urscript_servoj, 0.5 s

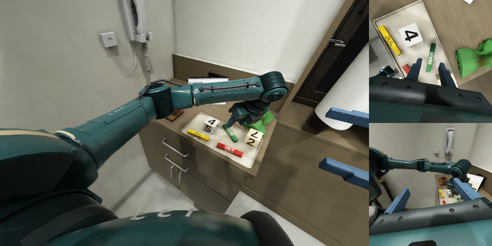R joints 19 31 8 131 -72 75 -39, 357 -120 279, 16 98 -7, 97 -14 18, 110. L joints 79 7 -77 75 55 -105 -76, 549 37 89, 26 26 -93, 68 -73 -1, 43. Torso joints 362. Base. Head 27 43. Camera 104 37 455, 66 33 -68, 45 -89 0
servoj([0.3383, 0.5356, 0.1334, 2.2814, -1.2529, 1.3030, -0.6787]) # right
rq_move(0) # right
servoj([1.3809, 0.1210, -1.3403, 1.3104, 0.9670, -1.8363, -1.3201]) # left
rq_move(156) # left
set_torso([0.362])
set_base([0.000, 0.000, 0.0000])
set_head([0.4672, 0.7445])

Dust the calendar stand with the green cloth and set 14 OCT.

servoj([0.3429, 0.5371, 0.1331, 2.2816, -1.2521, 1.3025, -0.6742]) # right
servoj([1.3222, 0.1139, -1.4119, 1.2514, 0.9220, -1.7314, -1.3055]) # left
set_torso([0.360])
set_head([0.4661, 0.7419])
